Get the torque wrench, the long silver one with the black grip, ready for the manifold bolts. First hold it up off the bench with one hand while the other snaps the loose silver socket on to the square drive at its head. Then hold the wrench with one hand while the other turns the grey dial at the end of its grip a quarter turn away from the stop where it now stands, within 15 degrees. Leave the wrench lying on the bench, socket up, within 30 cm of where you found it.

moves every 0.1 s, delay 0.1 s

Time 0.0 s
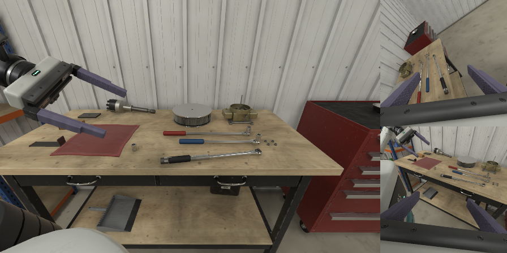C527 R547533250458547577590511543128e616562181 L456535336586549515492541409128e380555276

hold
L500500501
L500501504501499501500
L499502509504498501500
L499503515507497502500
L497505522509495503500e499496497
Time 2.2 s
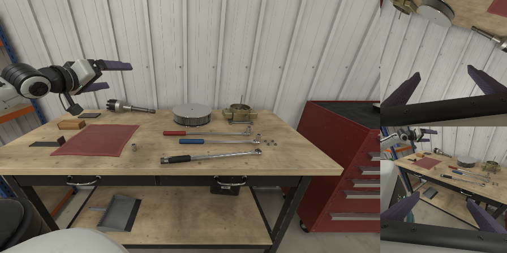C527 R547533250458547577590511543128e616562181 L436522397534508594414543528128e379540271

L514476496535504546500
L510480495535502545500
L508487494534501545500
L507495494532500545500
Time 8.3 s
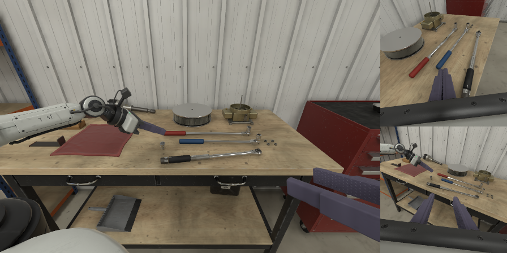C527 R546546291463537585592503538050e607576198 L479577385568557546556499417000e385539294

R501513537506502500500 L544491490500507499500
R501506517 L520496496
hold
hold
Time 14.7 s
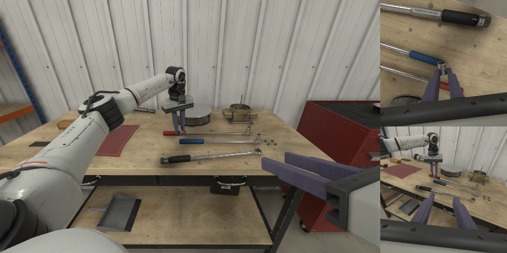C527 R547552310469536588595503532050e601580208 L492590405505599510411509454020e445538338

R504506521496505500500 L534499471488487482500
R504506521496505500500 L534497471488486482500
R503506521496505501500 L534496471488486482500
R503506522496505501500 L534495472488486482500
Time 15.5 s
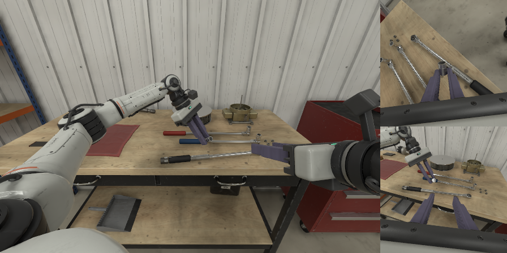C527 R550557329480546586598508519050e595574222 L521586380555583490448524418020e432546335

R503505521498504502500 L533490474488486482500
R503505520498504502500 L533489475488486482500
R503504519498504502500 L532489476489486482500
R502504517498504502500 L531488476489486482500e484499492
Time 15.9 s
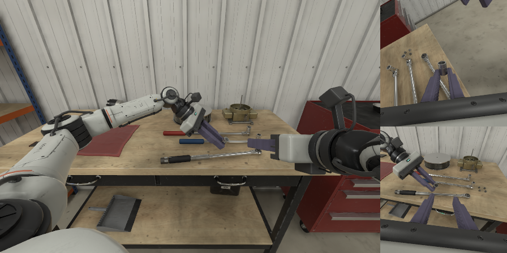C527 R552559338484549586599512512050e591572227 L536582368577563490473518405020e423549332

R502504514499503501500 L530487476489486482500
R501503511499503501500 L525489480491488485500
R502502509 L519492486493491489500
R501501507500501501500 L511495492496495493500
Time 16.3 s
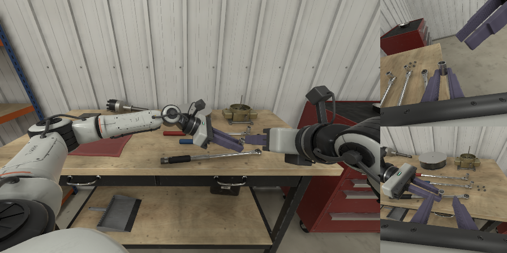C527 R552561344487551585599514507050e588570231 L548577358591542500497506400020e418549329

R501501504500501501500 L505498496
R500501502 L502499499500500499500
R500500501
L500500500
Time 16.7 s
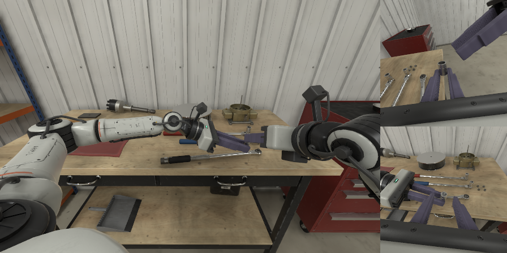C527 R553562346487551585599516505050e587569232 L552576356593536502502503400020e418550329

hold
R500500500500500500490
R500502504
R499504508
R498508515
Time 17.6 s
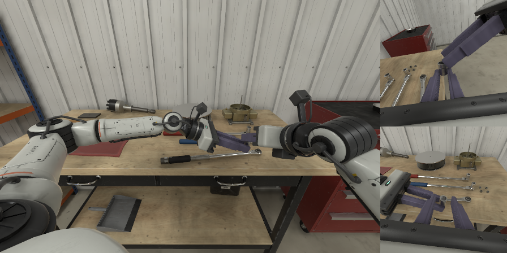C527 R552566355487551585599516506040e582568236 L551576356593536502501503400020e418550329

R499505507
R499502503
hold
hold
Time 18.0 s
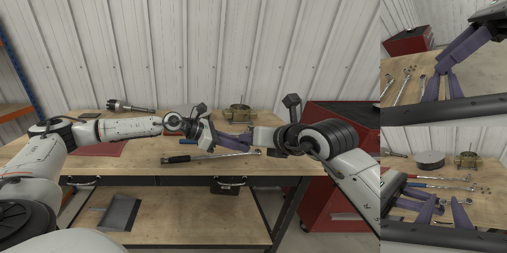C527 R551569358487551585599516506040e580568237 L551576356593536502501503400020e418550329

R500500500500500500460
hold
hold
hold
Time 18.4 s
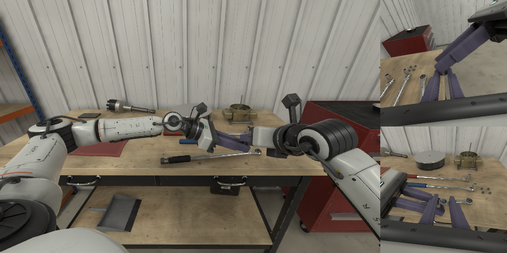C527 R551569359487551585599516505021e580568237 L552576356593535502501503400020e418550329

hold
hold
hold
hold
L500500500500500500522
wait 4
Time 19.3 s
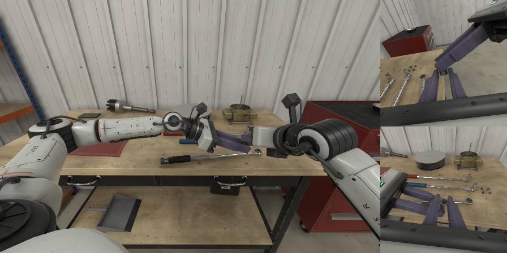C527 R551569359487551585599516505020e580568237 L552576356593535502501503400037e418550329

hold
L498500500
L494501500
L486502501
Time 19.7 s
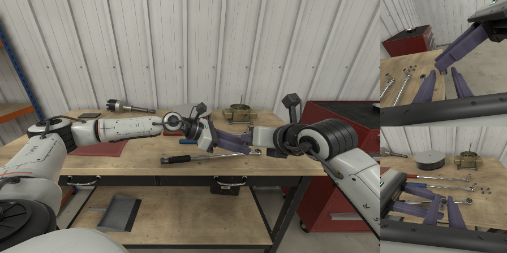C527 R551569359487551585599516505020e580568237 L551576356593535502501503400042e417550329

L476504504500499501500
R503498499500499499500 L467507508499498501514
R510496498500497498500 L460511514499498502500
R519493496500495496500 L456514520499497503500
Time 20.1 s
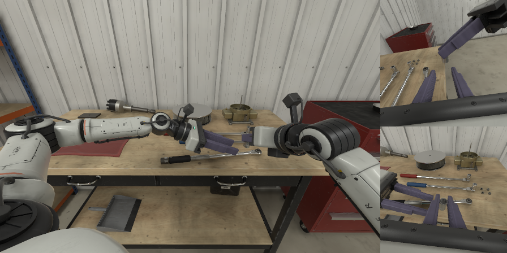C527 R552568358487551585599515507020e581568237 L539578359593537504504502400042e410547324

R528489495500492494500 L453515524499495503500
R533486493499490493500 L453517524499495503500
R535486493499490493500 L455517521499495503500
R531488494500492494500 L461515517499495503500
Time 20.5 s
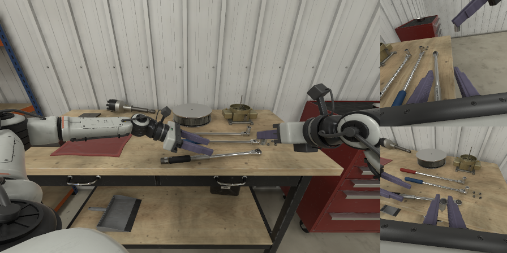C527 R565563356481553582598506519020e587563235 L519585369591541510510501401056e402541317

R522491496500494496500 L472512512499496503500
R513495498500496497500 L484508507
R505497499 L493504504
R501499500 L498500501
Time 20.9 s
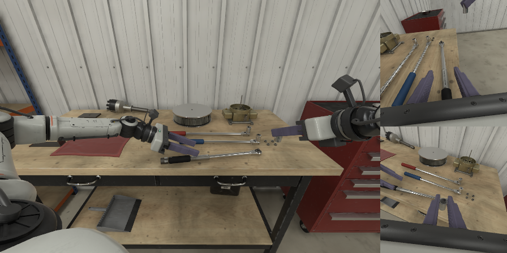C527 R573560354477554581596500527020e591558233 L508590373589544513515500401056e398537313

hold
hold
L506505501500500500490
L513511502
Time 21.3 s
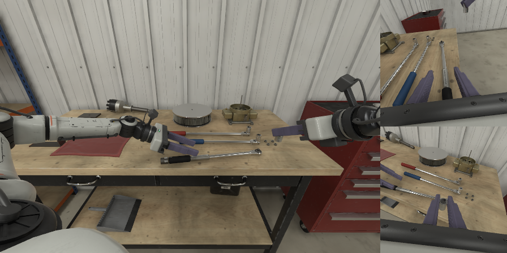C527 R573560354477554581596500527020e591558233 L508590373589544513515500401056e398537313

L520517503
L524520503
L524520503
L520517503
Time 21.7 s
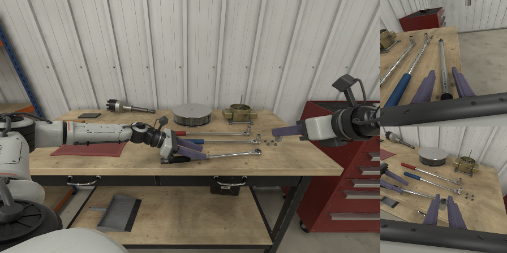C527 R573560354477554581596500527020e591558233 L518597374589544513514500401046e403542318

L513512502
L507507501
hold
hold
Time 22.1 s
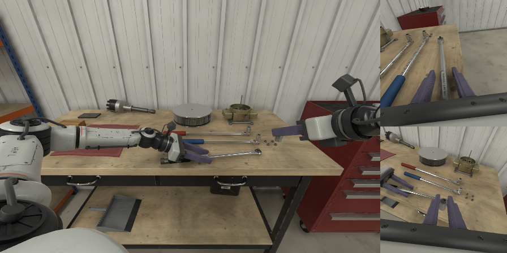C527 R573560354477554581596500527020e591558233 L523602375589544513515500401046e407547322

hold
L500500500500500500460
L500500500500500500460
L500500500500500500460
L500500500500500500465
hold
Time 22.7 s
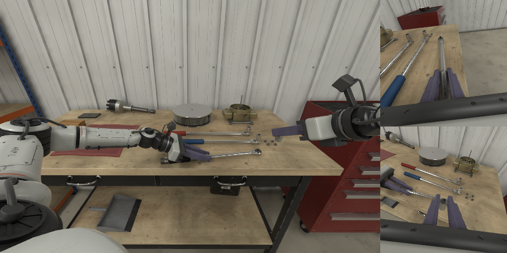C527 R573560354477554581596500527020e591558233 L523602375589544513515500401021e407547322

hold
L500498500
R500498501500499500500 L500494500
R500497502500498500500 L500486500
R500496502500497500500 L500476499
R501496503500497500500 L499467495501501499500
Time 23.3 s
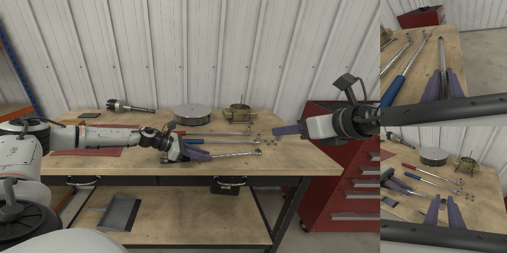C527 R573559354476555580596500528020e590557233 L522600375589545513515500401021e407546321

R501497504500497500500 L498462489500502498500
R501498505 L498460482500504498500
R501497505501498500500 L498461474501505497500
R501497505501497500500 L497466470501505497500
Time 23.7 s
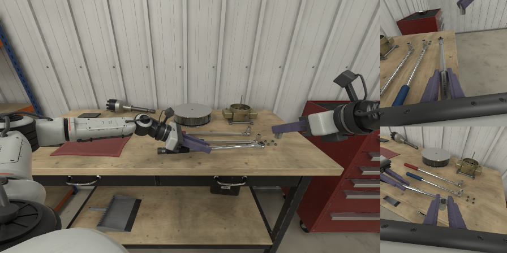C527 R574558357473555579595501532020e588554236 L521586370589545510512500401021e403542318

R502498505500497500500 L496471471500505497500e488494488
R501499505500498499500 L497477477500505498500e492496490
R501500504 L498483484e495498494
R501501503 L499491491500502499500e497498496
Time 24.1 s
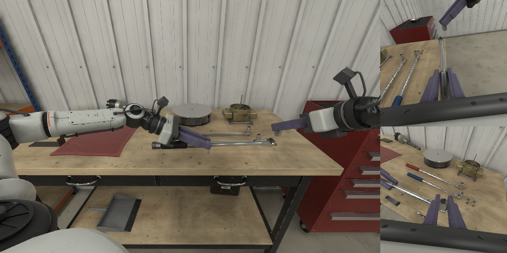C527 R574558359470555578593500536020e586550238 L520574359591542504504500400021e398538313

R501501502 L500494496
R500501502500499500500 L500498499
hold
hold
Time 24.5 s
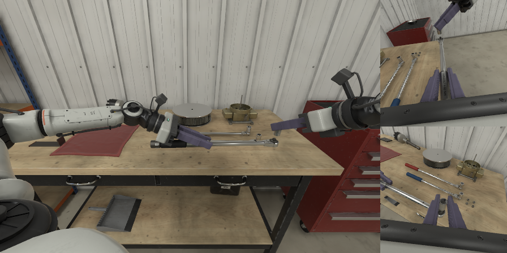C527 R574558361469555578593500537020e585549239 L520573356591542502503500400021e397537312

hold
hold
hold
L500497499500500498500
R500499498 L500496499
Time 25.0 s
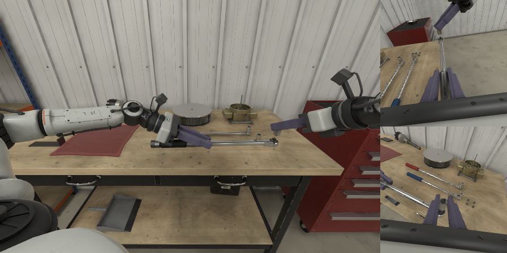C527 R574558361469555578593500537020e585549239 L520572356591542502502500400021e397538312

hold
hold
hold
hold
R499501499
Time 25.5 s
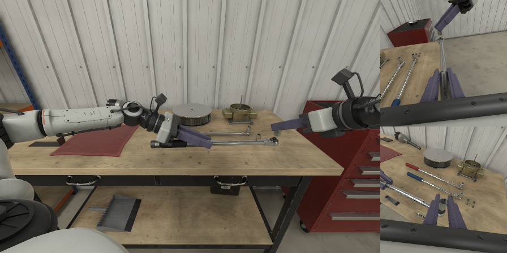C527 R575558360469555578593500537020e585550239 L520572356591541502503500400021e397537312

R498504499
R499506499500500499500
R499507499
R499507499
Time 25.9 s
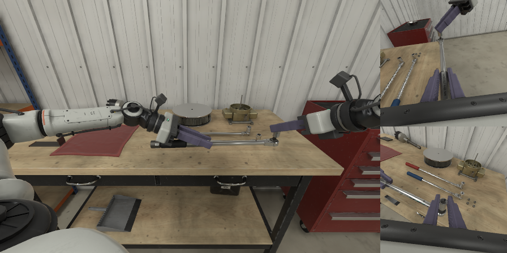C527 R574560360469555578593499537020e585551239 L520572356591541502503500400021e397537312

R499506499
R500504499
R500503500
hold
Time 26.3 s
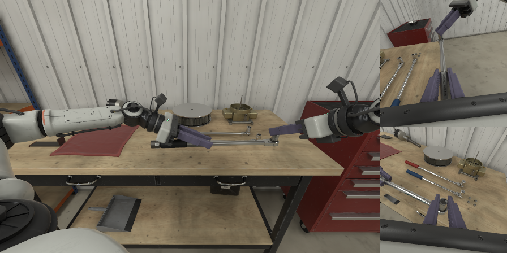C527 R574563360470555578593499537020e585553238 L520572356591541502503500400021e397538312

hold
hold
R500500499500500500526
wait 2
R500499499 L500497499
hold
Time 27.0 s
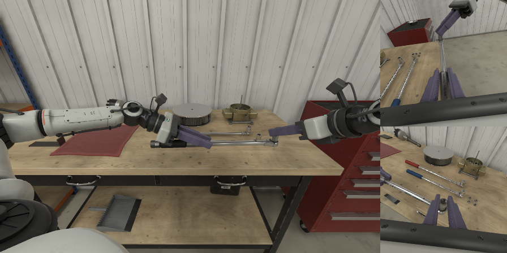C527 R574563360469555578593499537024e585553238 L520572356591542502503500400021e397537312

hold
R500500500500501501540
R499501500500501504540
R499502500500502508533
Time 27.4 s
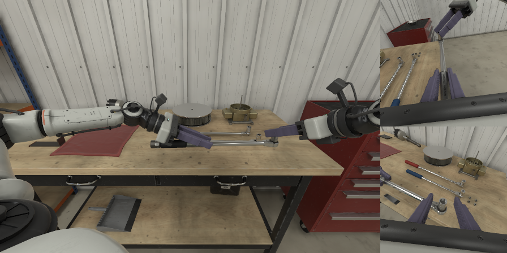C527 R574563360470555578593500537067e585553238 L520572356591542502503500400021e397537312

R499503500499503511500
R499503500498505516500
R497504500498506521500
R498506501498507524500
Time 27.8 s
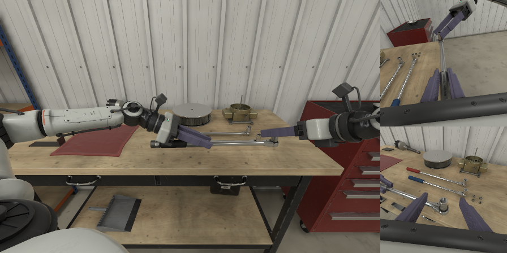C527 R573565361464551579593516532086e585556238 L520572356591542502503500400021e397537312

R499506501498508527500
R498505501498509530500
R498505501498509530500e494525496
R499504502497508530500e490523497
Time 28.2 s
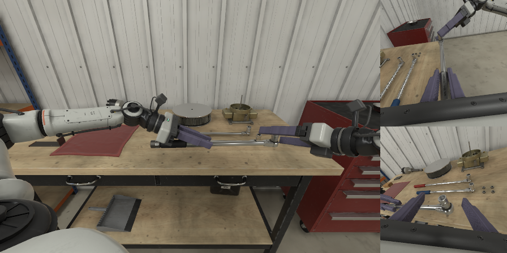C527 R573567361456537582582554520100e584564236 L520572356591542502503500400021e397537312

R499504502497508530500
R500503501497509529500
R501500501498509529500
R501499501498509529500
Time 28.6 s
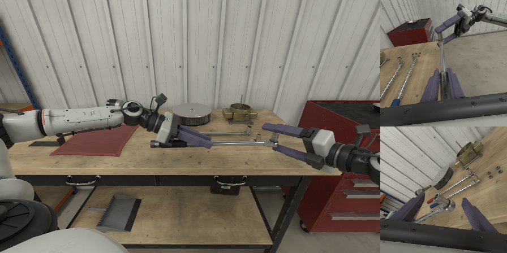C527 R572569362454520587552585508100e580574234 L520572356591542502502500400021e397537312

R501499501498509529500
R501498500498507526500
R501498500499505520500
R500499500499504512460
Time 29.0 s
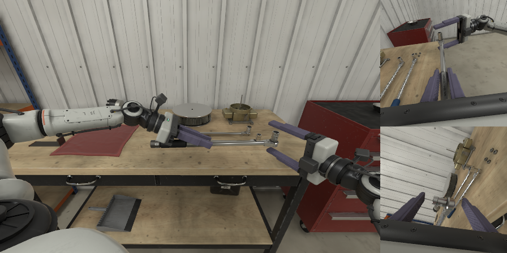C527 R573569363460504592512599501100e576583232 L520572356591542502503500400021e397537312

R500500500499502505460
R500500499500500501460
R500499499
R499500499500500499460
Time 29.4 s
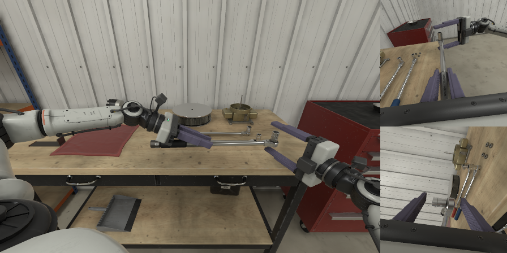C527 R573569363463500593501600500081e574585231 L520572356591542502503500400021e397537312

R500499499500500499460
R500500500500500500460
R500500500500500500460
R500499499500500499460
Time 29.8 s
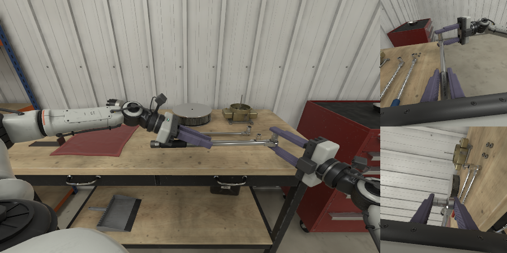C527 R573569363463500593501600500051e574585231 L520572356591541502503500400021e397537312

R500499499
hold
hold
hold
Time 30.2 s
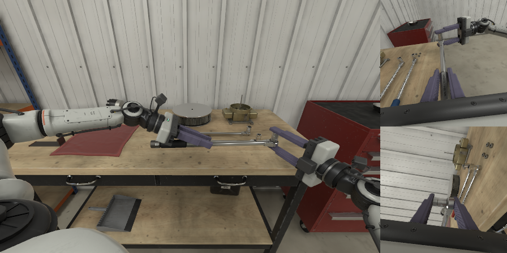C527 R573569363463501593501600500051e575585231 L520572356591541502503500400021e397537312

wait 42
R500500499500500500521
hold
hold
hold
hold
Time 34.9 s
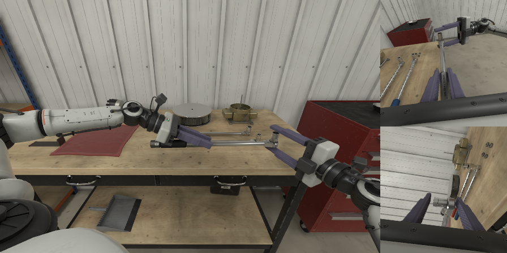C527 R573569363463501593501600500072e575586231 L520572356591542502502500400021e397537312

R501499496
R503499490
R507499482 L501497500500498498500
R509499476 L503496501499496497500
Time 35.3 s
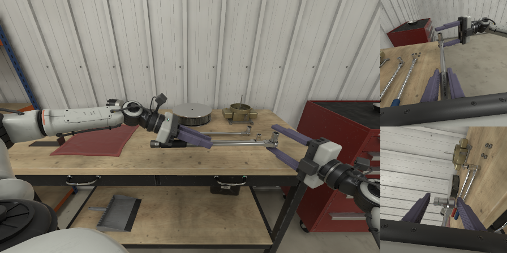C527 R574569361463501593501600500072e575587229 L520572356591541502502500400021e397537312

R510500471501500498500 L507495502498493494500
R509499470503500495476e505517477 L510493503496489492500
R506500474504501491500 L513493504495485490500
R502501478506502488500 L514492506495484489500
